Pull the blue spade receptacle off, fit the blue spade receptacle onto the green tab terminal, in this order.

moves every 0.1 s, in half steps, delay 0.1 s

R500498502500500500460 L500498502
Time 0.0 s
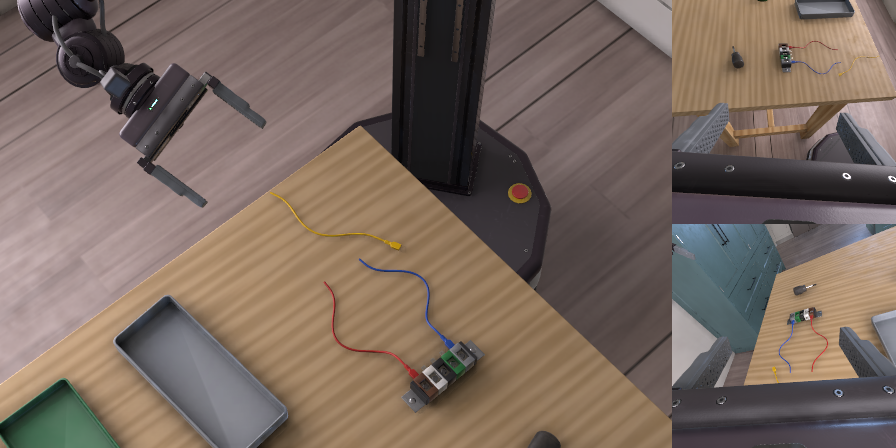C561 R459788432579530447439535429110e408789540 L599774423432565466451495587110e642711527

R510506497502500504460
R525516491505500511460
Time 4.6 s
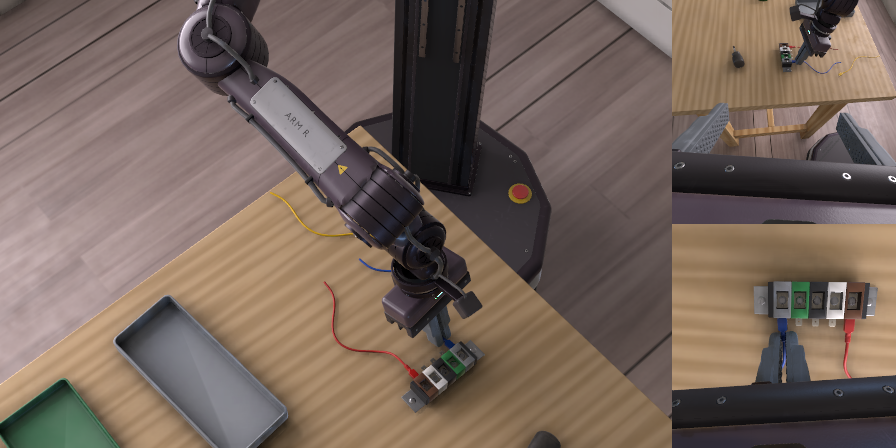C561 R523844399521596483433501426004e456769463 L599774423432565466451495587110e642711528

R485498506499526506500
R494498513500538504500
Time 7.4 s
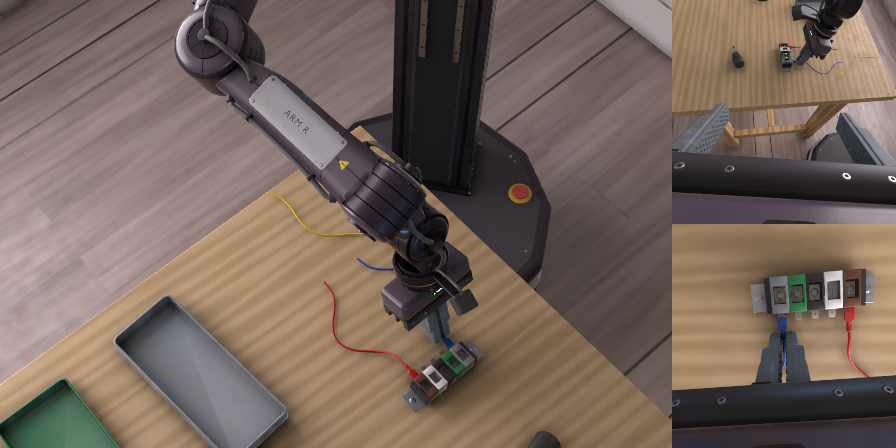C561 R523844400517596480423500436004e455770463 L599774423432565466451495587110e642711528

R478500499500472502500
R474500497500472502500
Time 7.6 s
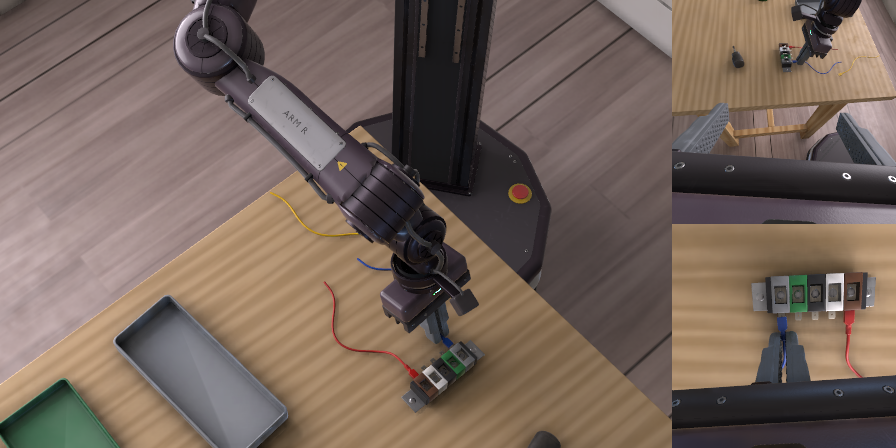C561 R522844400519596481428500431004e455769463 L599774423432565466451495587110e642711528

R481500504502496502500 L496498504
R491500511502524504500
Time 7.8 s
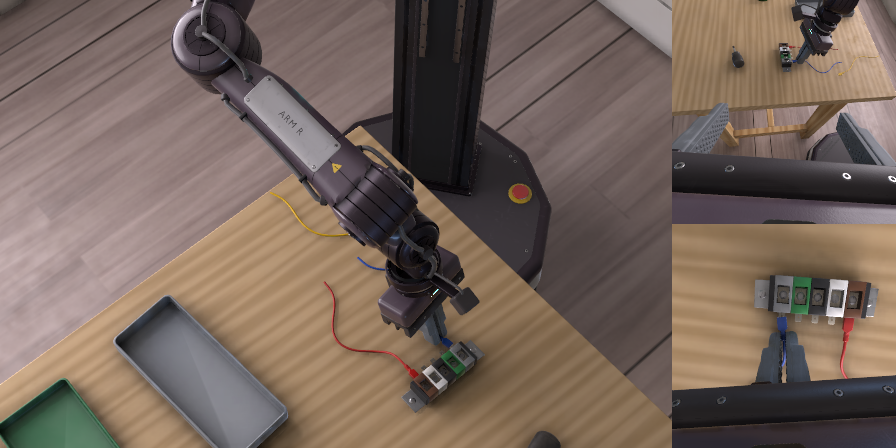C561 R522844399522596483437501422004e454768463 L599774423432565466451495587110e642711528

R496500516502538504500
R502500518502538502500
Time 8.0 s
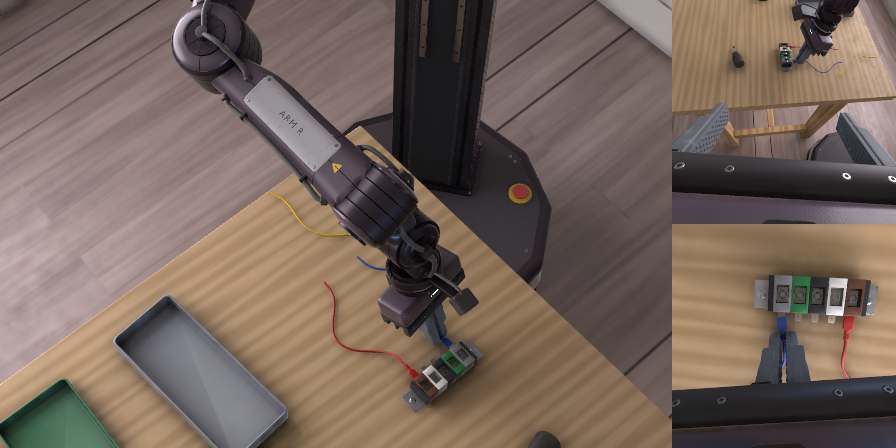C561 R522844400520596482431501428004e454769463 L599774423432565466451495587110e642711528

R504500517502532502500
R507498511500522502500
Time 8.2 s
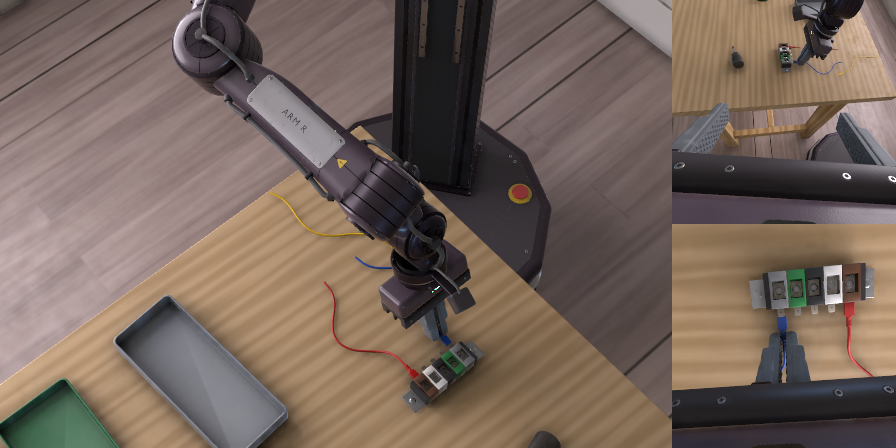C561 R522844401516597480421500439004e454770463 L598774423432565466452495587110e642711528

R502498502500502500500 L502500500
R494498497500482500500
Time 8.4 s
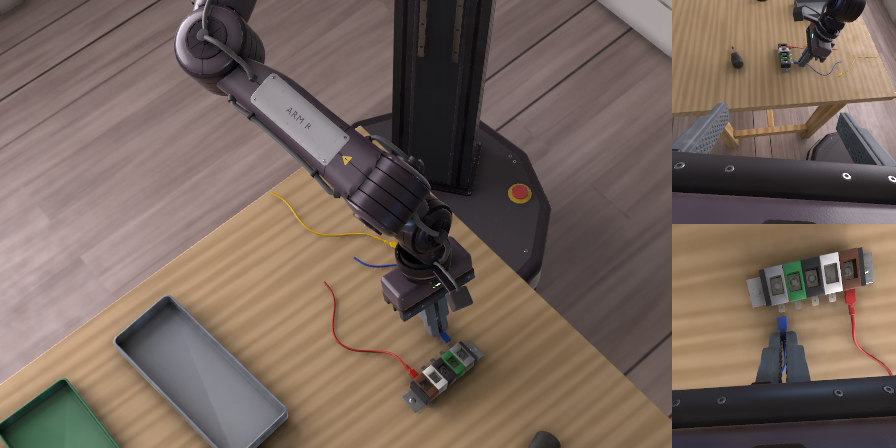C561 R522844402514597478416500446004e455771463 L598774423432565466451495587110e642711528

R488498497500480500500 L498498504
R490498499498486500500 L496496504
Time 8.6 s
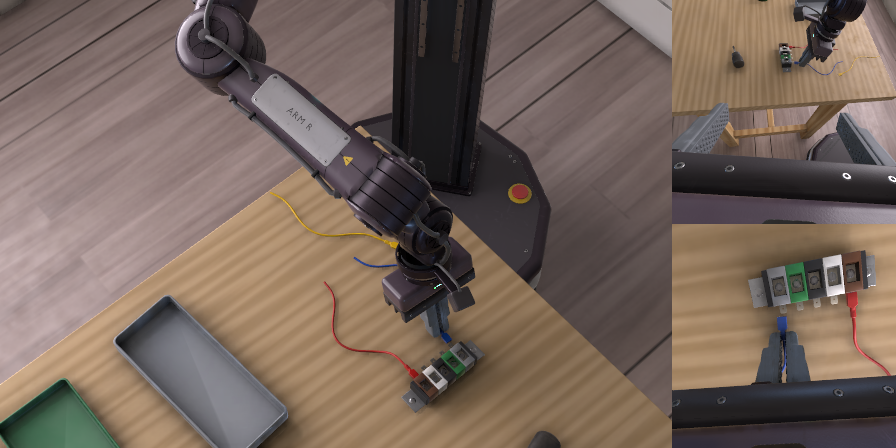C561 R522844402515597479419500441004e455770463 L599774423432565466451495587110e642711528

R494498501498492500500e500504502
Re504506502 L498498504
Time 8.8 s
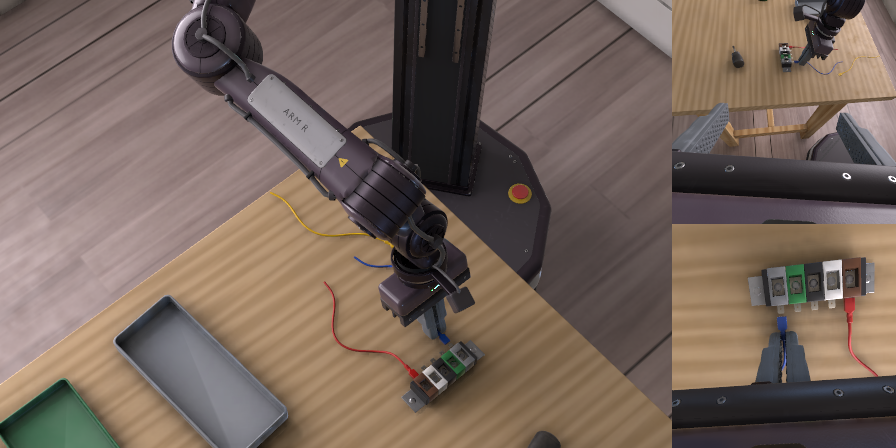C561 R521844401516597480423500436004e454770463 L599774423432565466451495587110e642711528

hold
hold
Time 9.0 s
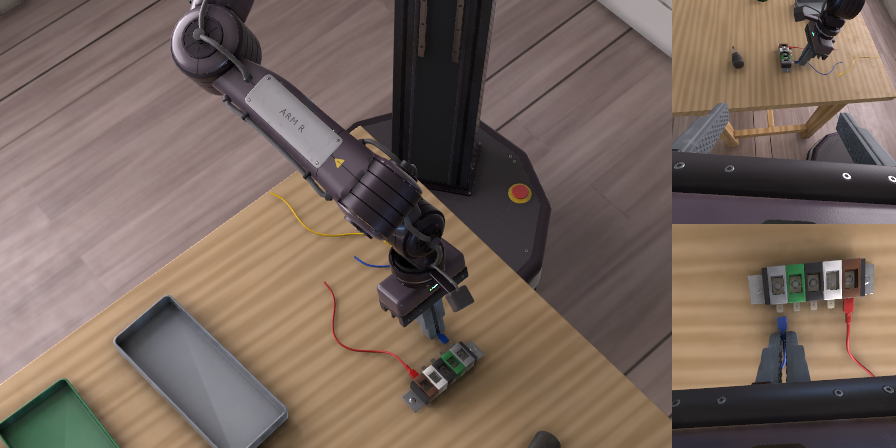C561 R521844401516597480424499435004e454771464 L599774423432565466451495587110e642711528

R494498501
R490498501
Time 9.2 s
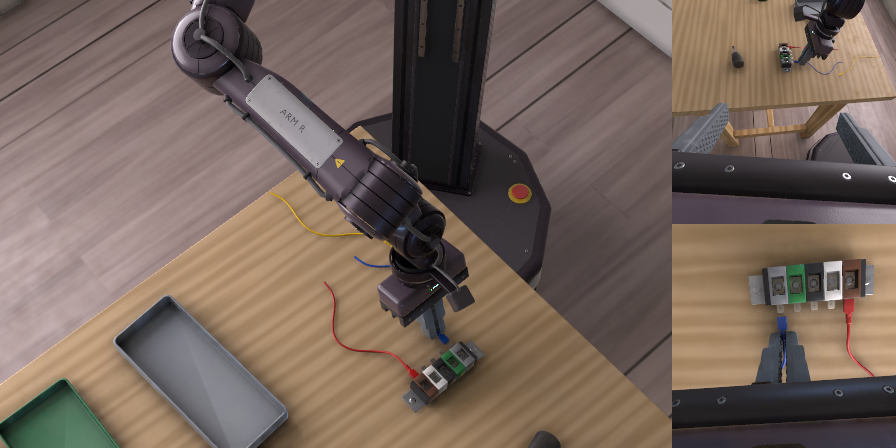C561 R521844401516597480424499435004e454771464 L599774423432565466451495587110e642711528

R486496496
R489496495
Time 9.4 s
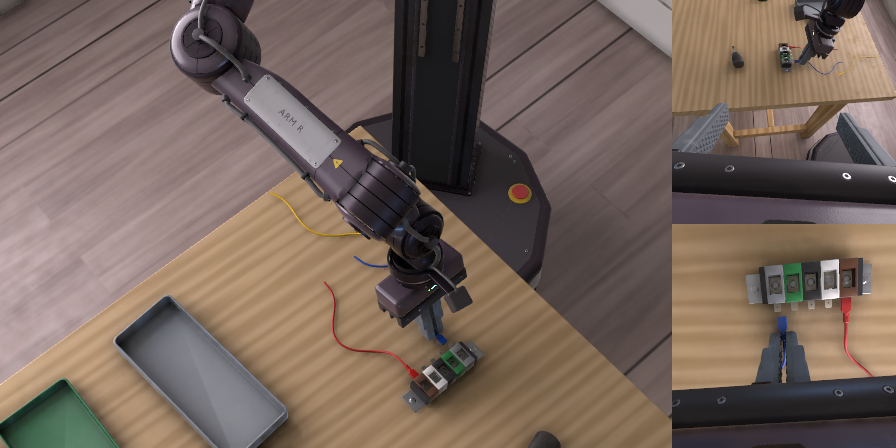C561 R520844401516597480424499435004e453771464 L599774423432565466451495587110e642711528

R491498493
R493500493
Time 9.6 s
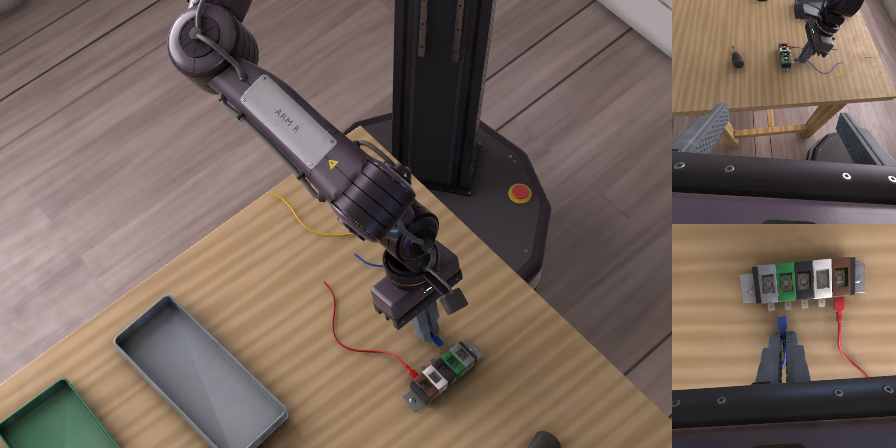C561 R519844400516597480424500435004e453770464 L599774423432565466451495587110e642711528

R496498496
R500498498
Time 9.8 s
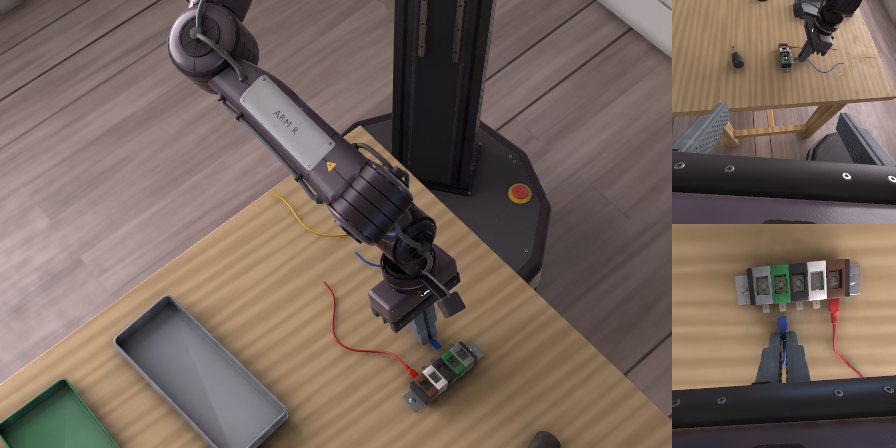C561 R518844399516597480424500435004e453770464 L599774423432565466451495587110e642711528

L500498504
hold
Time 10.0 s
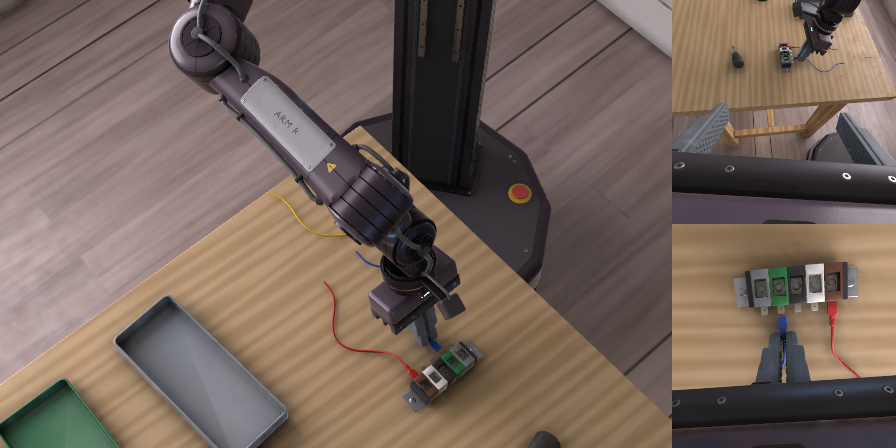C561 R518844398516597480424500435004e454770463 L599774423432565466451495587110e642711528

hold
hold
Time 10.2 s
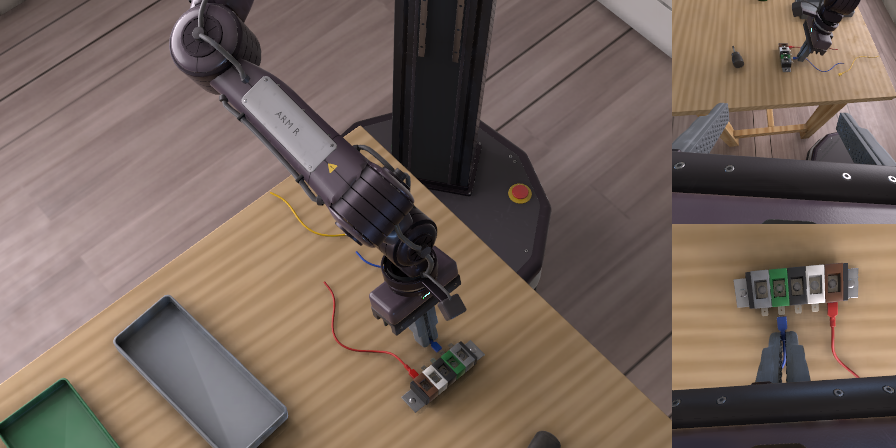C561 R518844398516597480424499435004e454770463 L599774423432565466451495587110e642711528

R500498502
R500498500
R500498498
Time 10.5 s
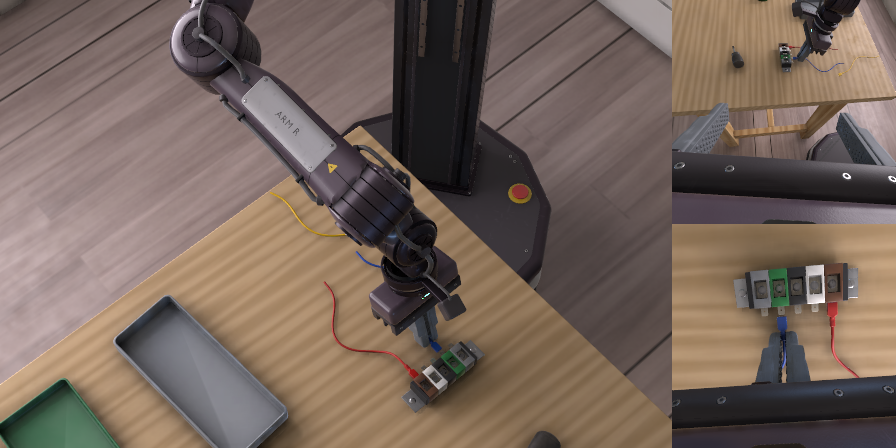C561 R519844398516597480424500435004e454770463 L599774423432565466451495587110e642711528

R502498498
R502498498
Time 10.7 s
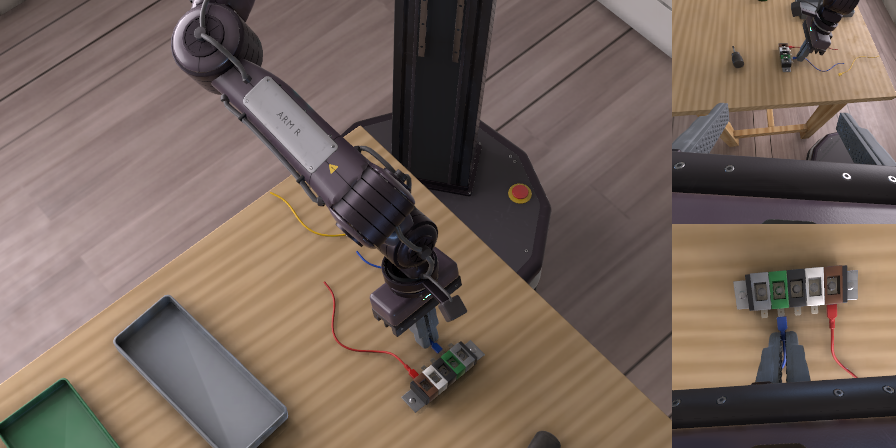C561 R519844398516597480424500435004e454770463 L599774423432565466451495587110e642711528

R504496496
hold
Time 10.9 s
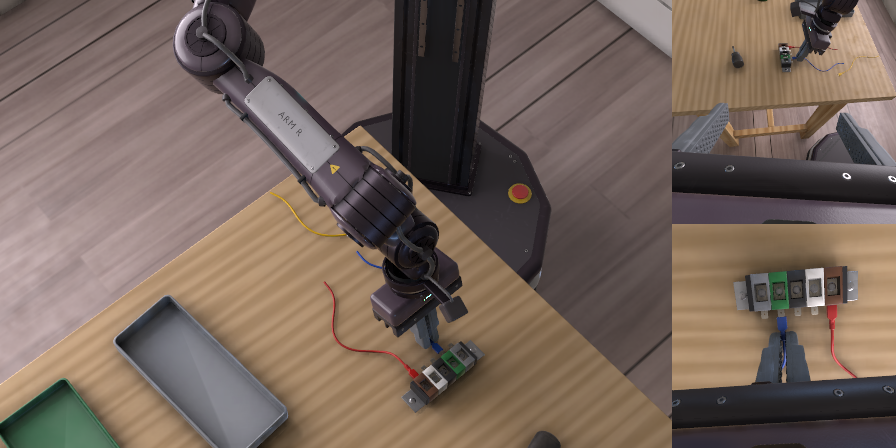C561 R519844398516597480424500435004e455769463 L599774423432565466451495587110e642711528

hold
hold
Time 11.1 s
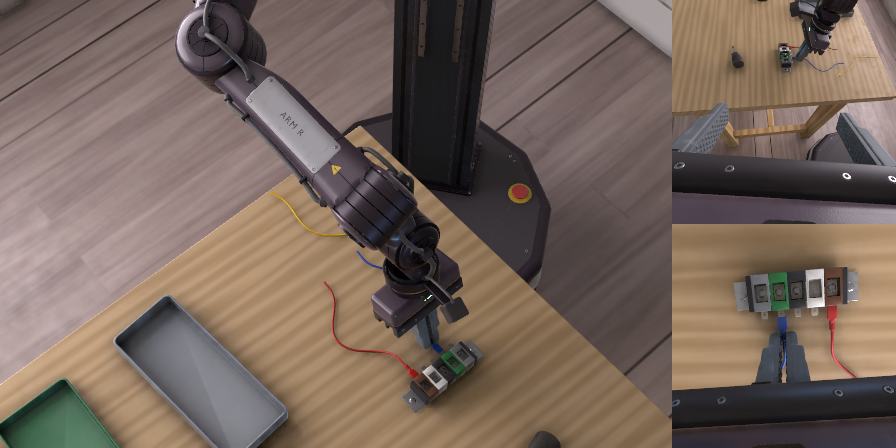C561 R519844398516597481424500435004e456769463 L599774423432565466451495587110e642711528

R506496497
R509496495
R509496493
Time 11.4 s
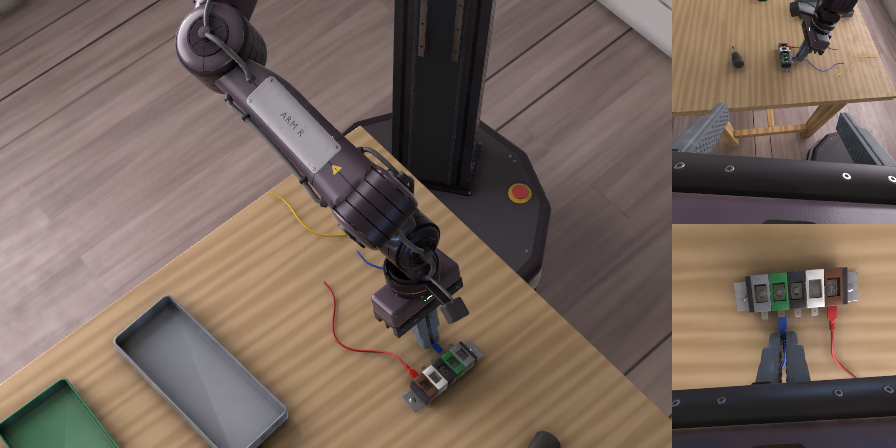C561 R519844398516597481424499435004e456769463 L599774423432565466451495587110e642711528

R511496489
R514496487
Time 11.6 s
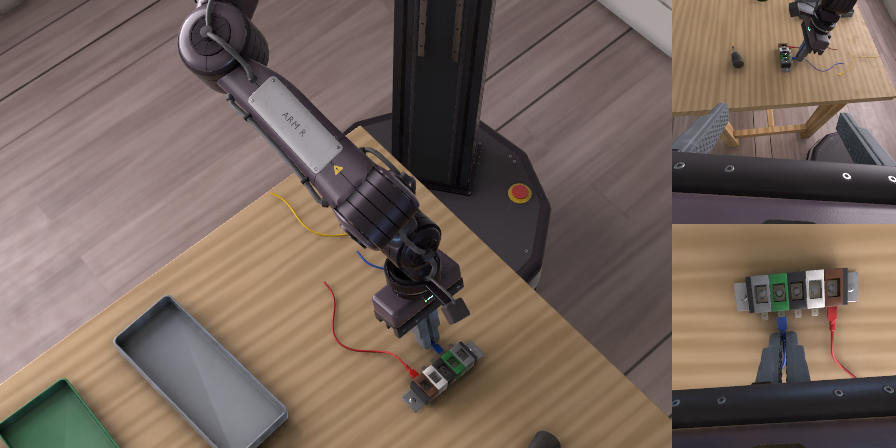C561 R519844398515597481424499435004e457769462 L599774424432565466451495587110e642711528

R514494487 L500500500
R513494489
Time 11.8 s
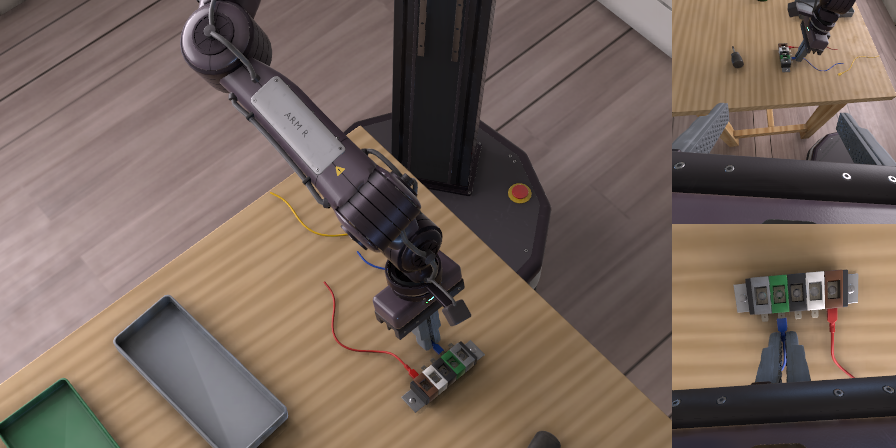C561 R519844397515597481424500435004e458769462 L599774424432565466451495587110e642711528

hold
hold
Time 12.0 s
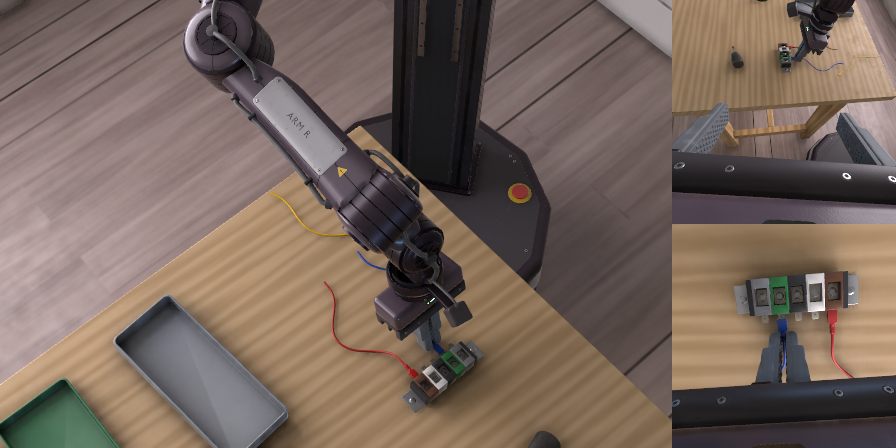C561 R520844397515597482424499435004e459768462 L599774424432565466451495587110e642711527

R516494488
R518492486
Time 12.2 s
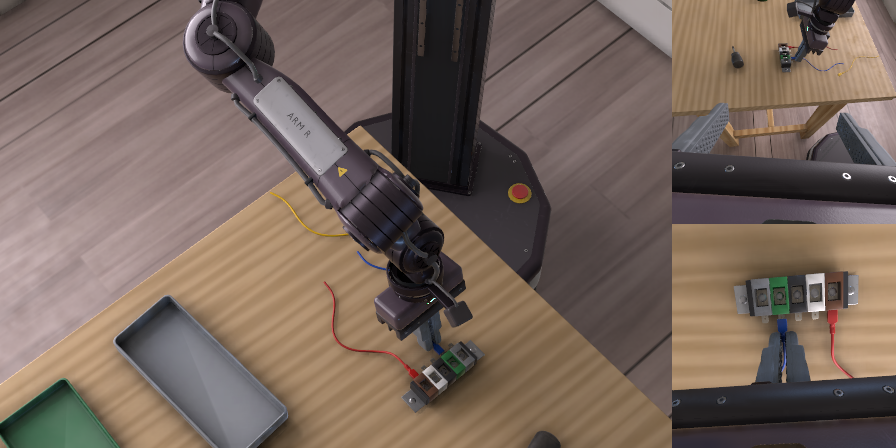C561 R520844397515597482424499435004e459768462 L599774424432565466451495587110e642711527

R520492484 L500500500
R522492480
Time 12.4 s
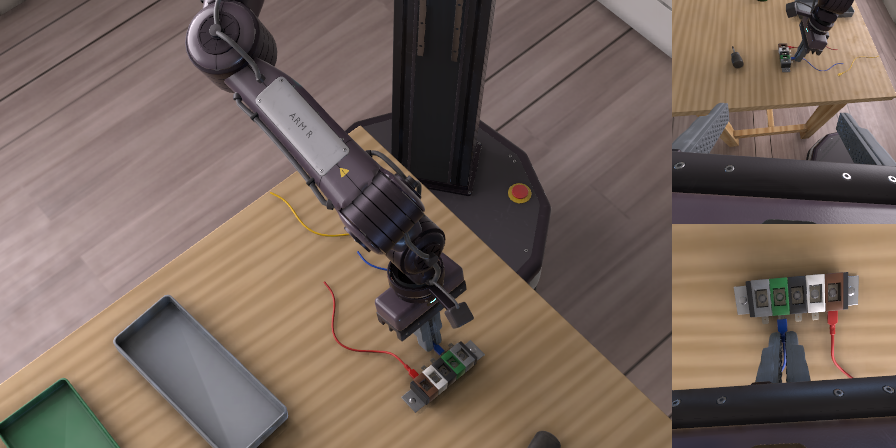C561 R520844397514597482424499435004e460768462 L598774424432565466451495587110e642711527

R527490479
R527490477
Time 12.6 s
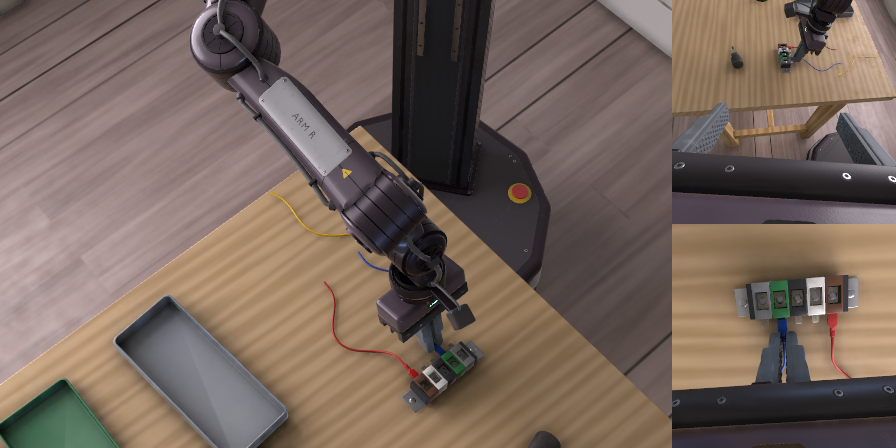C561 R520844396514597482424499435004e461768462 L598774424432565466451495587110e642711527

hold
hold
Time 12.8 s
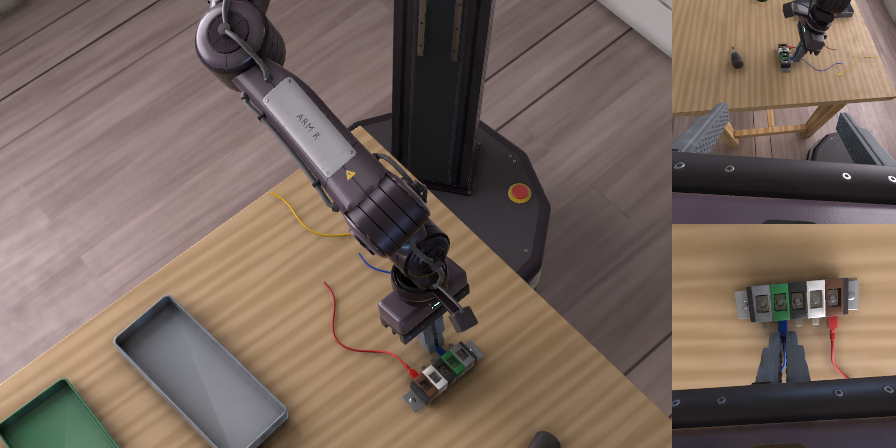C561 R520844396514598483424499435004e462767461 L598774424432565466451495587110e642711527

hold
R516494488
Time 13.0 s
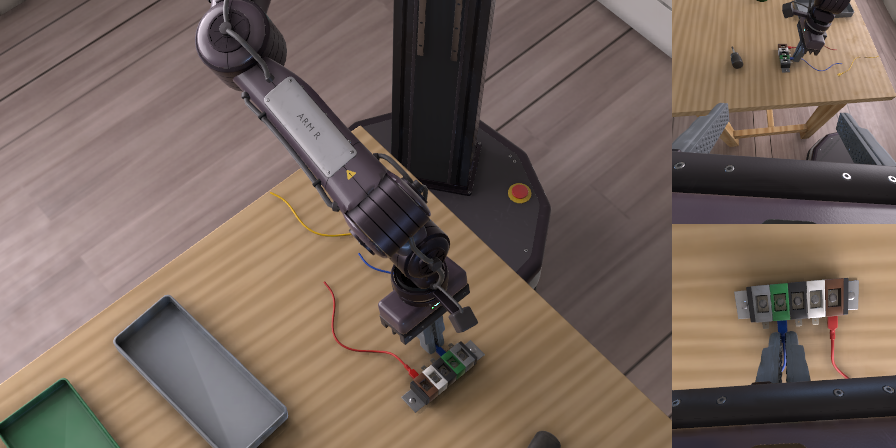C561 R520844396514598483424499435004e463767461 L598774424432565466451495587110e642711527

R507496495
R502498500
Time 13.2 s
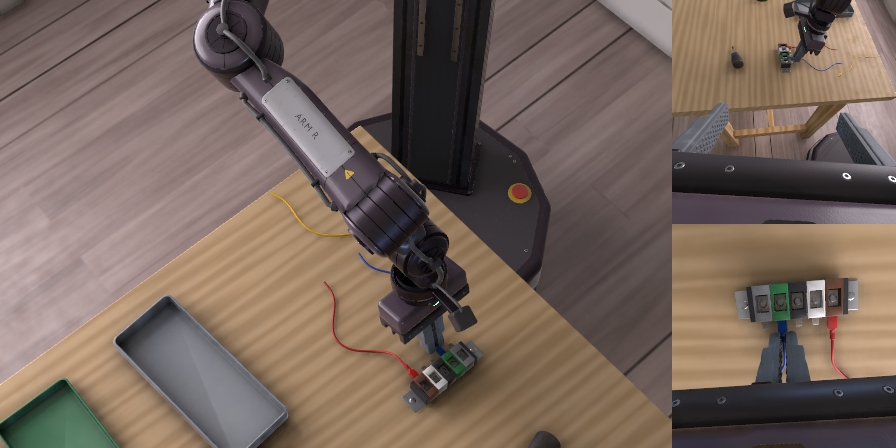C561 R520844396514597482424499435004e462767461 L598774423432565466451495587110e642711527

R498498504496500496500
R495498506
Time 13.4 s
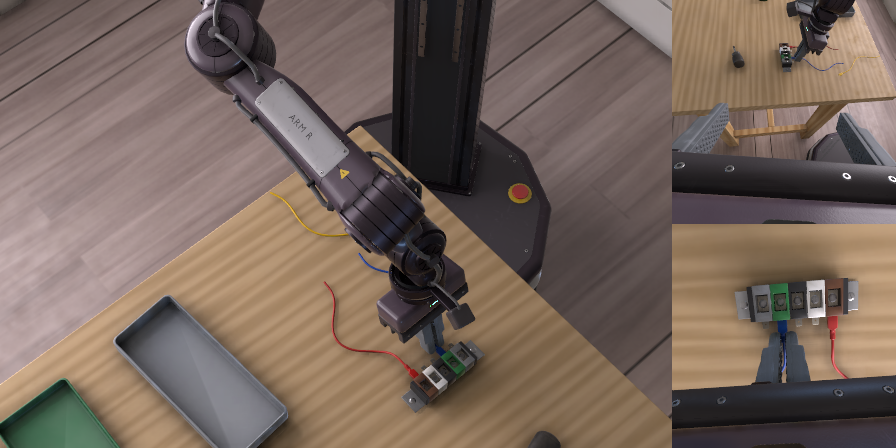C561 R520844396516597481424499435004e459768462 L599774423432565466451495587110e642711527

R493498507
hold
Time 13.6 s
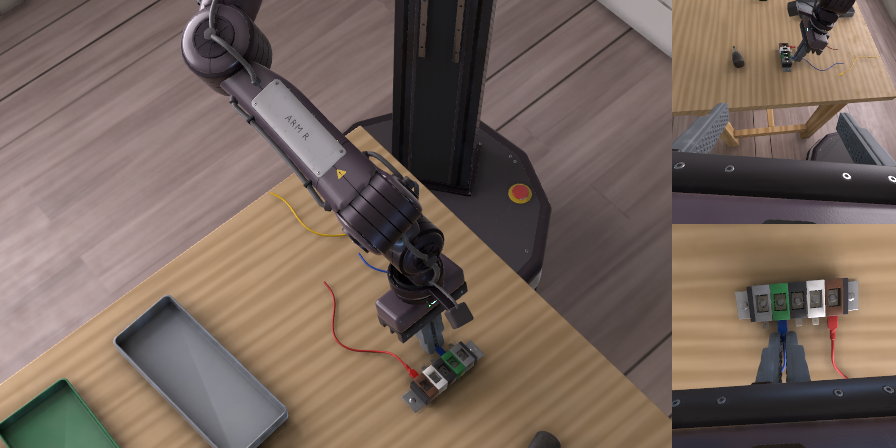C561 R520844396517597480424500435004e457769462 L599774423432565466451495587110e642711528

R491498507
hold
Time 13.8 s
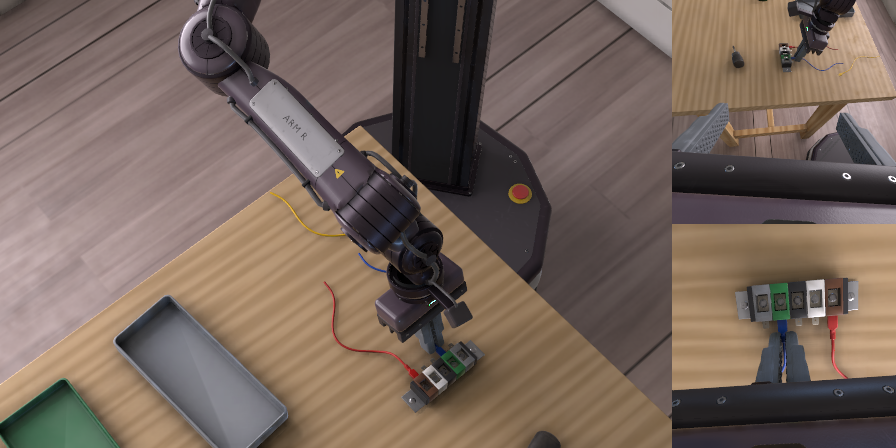C561 R520844396517596480424500435004e456769462 L599774423432565466451495587110e642711528

hold
R493498505500500502512
R496498504
